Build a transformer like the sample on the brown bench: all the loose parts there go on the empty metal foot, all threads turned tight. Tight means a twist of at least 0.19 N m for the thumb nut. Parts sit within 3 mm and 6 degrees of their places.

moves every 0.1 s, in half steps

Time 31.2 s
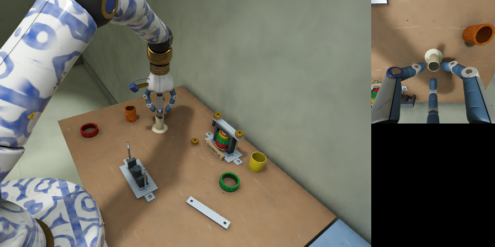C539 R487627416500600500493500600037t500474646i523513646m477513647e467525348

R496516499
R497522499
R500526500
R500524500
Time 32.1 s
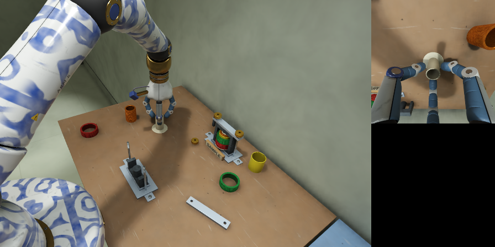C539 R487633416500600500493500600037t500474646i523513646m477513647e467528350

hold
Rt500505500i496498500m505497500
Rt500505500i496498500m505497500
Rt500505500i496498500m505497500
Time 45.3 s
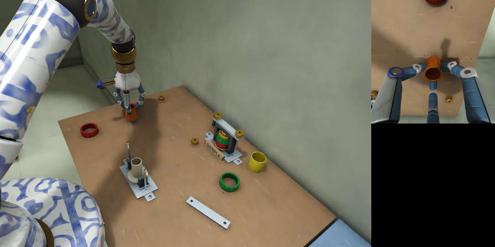C539 R459632426500600500493500600035t500475647i522513647m478513646e455529356

R505458477
R511450457t500511496i487491494m511494495
R517448436t500512495i486490493m513493494
R522448417500500500500t500513495i484489492m515492493
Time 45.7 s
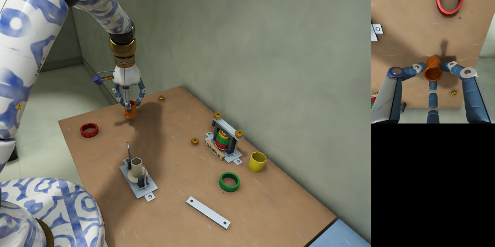C539 R462621415500600500493500600034t500475647i522513647m479513646e455519348

R525450408t500514494i483488491
R526450402m515491493
R527452399
R527454399
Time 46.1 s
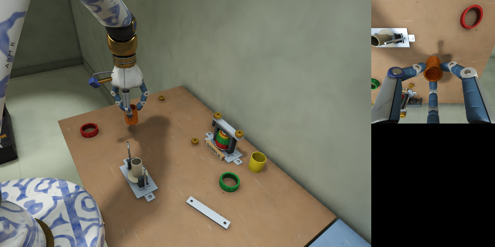C539 R467611394501600501493499600034t500475646i522513647m479513646e455504330

R527454401
R527454399
R527456399
R528464397
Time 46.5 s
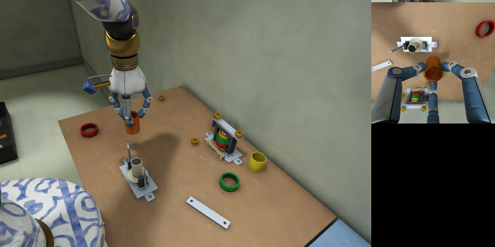C539 R473602373501600501493499600034t500475646i522513647m479513646e450495312

R527478399499502503500
R521510420
R514536445498500501500
R509546474
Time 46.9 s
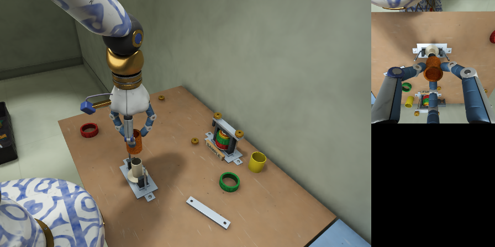C539 R477606358500600501493499600034t500475646i522513647m479513646e446492303

R501542491
R500532500
R500522500
R500512500
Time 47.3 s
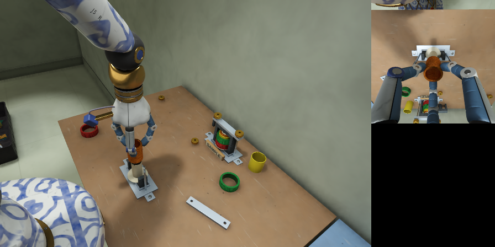C539 R477613358500600500493500600034t500475646i522513647m479513646e449493306

R500506500
hold
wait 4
R500500500
R503504501498500501500
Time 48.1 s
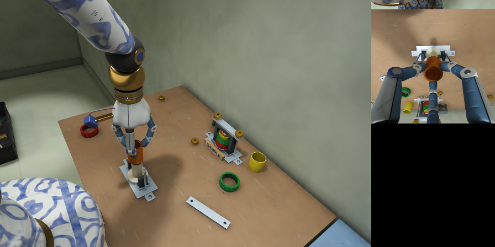C539 R477613358500600500493500600034t500475646i522513647m479513646e450493307

R503508501
R501510502
R500508500
R500506500
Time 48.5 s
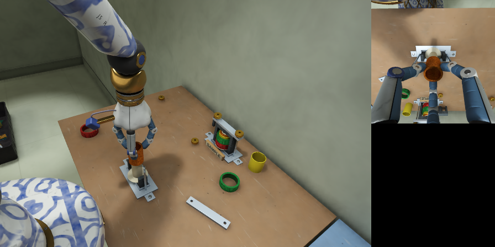C539 R477615358500600499493501600034t500475646i522513647m479513646e451494309

R499506498
R499506498
R500504500
R500502500
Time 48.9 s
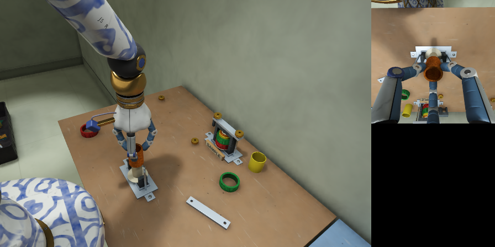C539 R477617358500600499493501600034t500475646i522513647m479513646e452495309

hold
hold
hold
R500512500
R500526500
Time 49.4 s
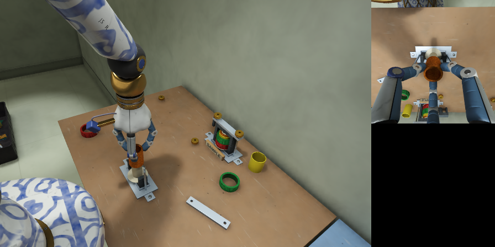C539 R477618358500600500493500600034t500475646i522513647m479513646e453495310

R500536500
R500538500
R499534498
R499528498
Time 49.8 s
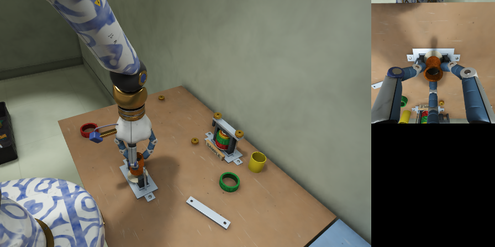C539 R477625358500600499493501600034t500475646i522513647m479513646e457498315

R500520500
R500512500500500500500
R500508500
hold
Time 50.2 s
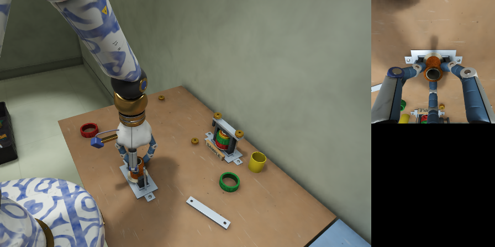C539 R477629358499600499493501600034t500475646i522513647m479513646e459499318

R500500500
hold
hold
hold
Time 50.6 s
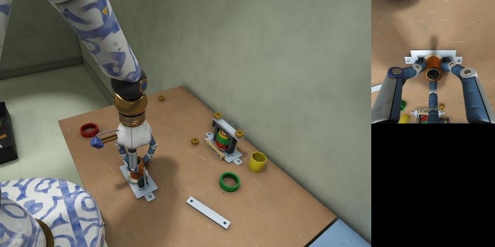C539 R477629358500600499493501600034t500475646i522513647m479513646e459499318

Rt500510496i488491494m511493495
Rt500503499i496497499m504497499
R500498500t500499500i501500500m499500500
R500496500t500499500i501501500m499501500
R500496500t500499500i501501500m499501500
R500494500t500498500i502501500m498501500
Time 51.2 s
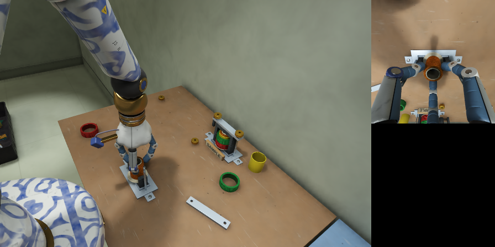C539 R477629358500600499493501600039t500473647i524514647m477514646e458499317

R500488500t500495500i505503500m495503500
R500478500m496502500
R500460500i503501500
R504444501500498500500
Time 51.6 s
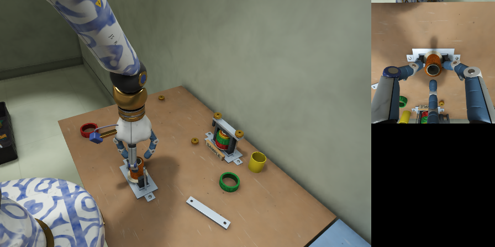C539 R477624358500600499493501600048t500468647i528516647m473516647e456497314

R527432504500490500500i500500499
R553428508500482500500m499500500
R580446515500478500500
R596472520500476500500
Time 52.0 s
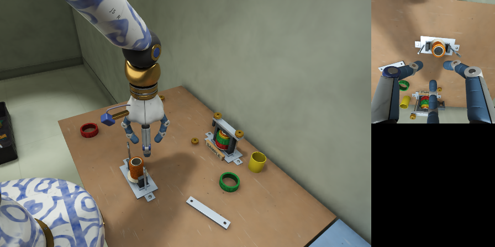C539 R487610360500600500482500598048t500468647i528516646m472516647e454495308

R607490521498474501500
R609498520500474500500
R609502520500476500500
R609502520501476497500
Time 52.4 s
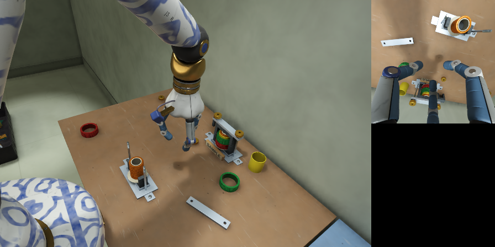C539 R507609364499600499466500594049t500468647i528516646m472516647e468501313

R609504520501476497500
R609504520501474497500
R609504520502474499500
R609504520502476499500
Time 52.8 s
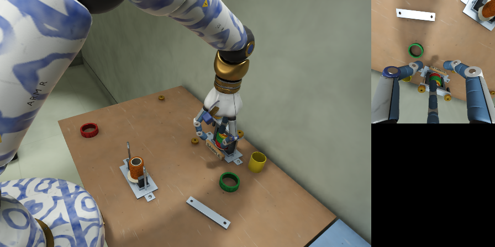C539 R530609368499600499449500586049t500468647i528516646m472516647e482511317

R609506520501476497500
R608510523501476497500
R606520523501474497500
R599534521501476497500
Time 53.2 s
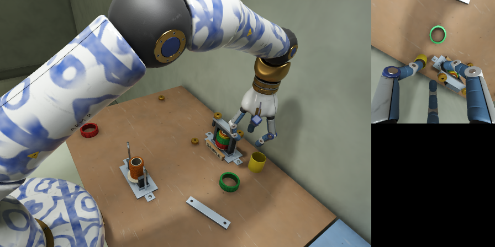C539 R556611372499600500433499574049t500468647i528516646m472516647e496529322

R574550514501478497500
R545560509499482498500
R521556506499490498500
R506546505
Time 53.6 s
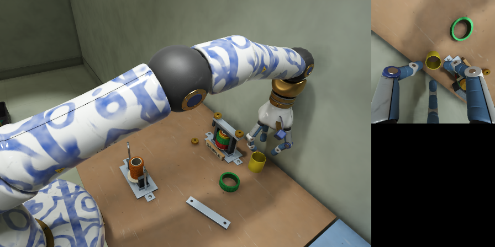C539 R567622374499600499424500565049t500468647i528516646m472516647e504547327

R501532502501500497500
R498522501
R500514500
R500508500
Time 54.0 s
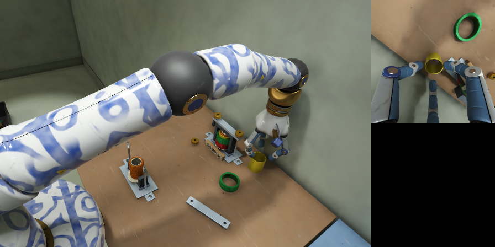C539 R567628374500600500424500565049t500468647i528516646m472516647e504548327

hold
hold
hold
R498502501t500497500i503501500m497502500
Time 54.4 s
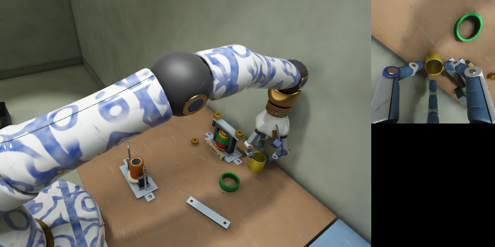C539 R567628374500600500424500565049t500468647i528516646m472516647e504548327

R498506501
R498510501
R498514501
R498520501
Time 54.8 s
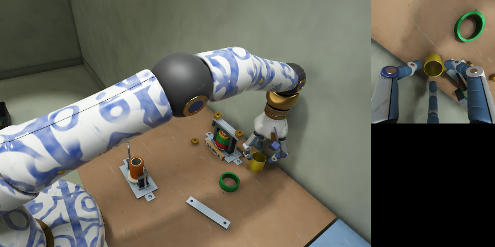C539 R567631375500600500424500565055t500465647i531517646m469518647e504549327

R498524501
R500522500
R500516500
hold
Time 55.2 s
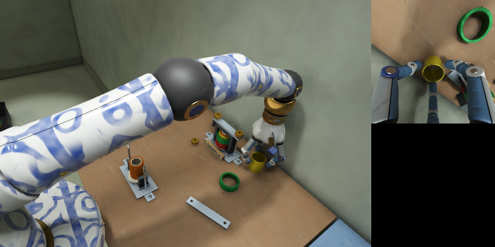C539 R567635375500600500424500565055t500465647i531517646m469518647e505551327

hold
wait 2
Rt500503500i498499500m503499500
Rt500506500i496498500m505498500
hold
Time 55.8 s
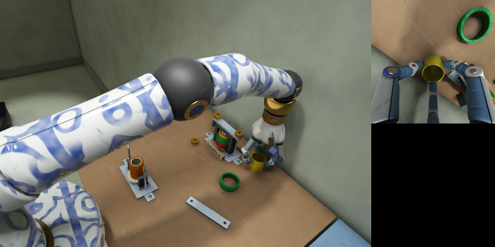C539 R567635375500600500424500565048t500469647i529516646m472516647e505551327

Rt500506500i496498500m504497500
Rt500506500i496498500m504497500
Rt500506500i496498500m504497500
Rt500501500i499500500m501500500
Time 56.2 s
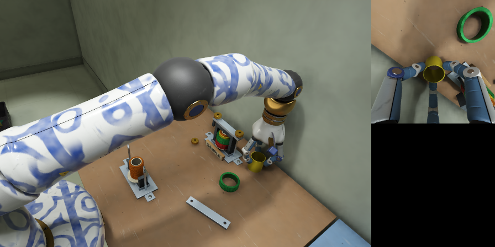C539 R567635375500600500424500565041t500474647i526515647m475515647e505551327

Rt500504498i496497498m505497498
Rt500507497i491494497m509495496
Rt500510496i489493495m512493495
Ri489493496
hold
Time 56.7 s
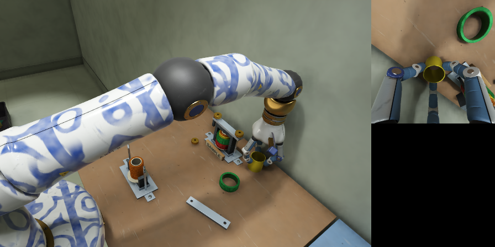C539 R567635375500600500424500565039t500474646i525515646m476514646e505551327

hold
R499492498
R499482498
R500468500
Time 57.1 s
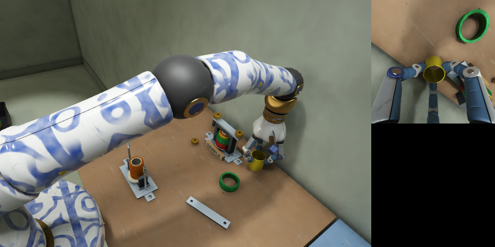C539 R567632375500600500424500565039t500474646i525515646m476514646e505550327

R501452502
R500432500500502500500
R496418499500504500500
R482408495500512500500
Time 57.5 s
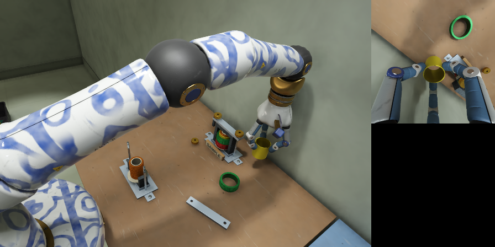C539 R566617375500600500426500567039t500474646i525515646m476514646e503544326

R462408493500520500500
R435424487500524500500
R412446482501524502500
R399470479499524503500
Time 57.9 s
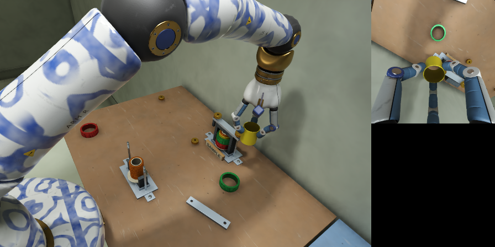C539 R551603372501600501438500579039t500474646i525515646m476514646e493524321

R395484479499524503500
R393494479498524501500
R390498478501524502500
R391500480501524502500
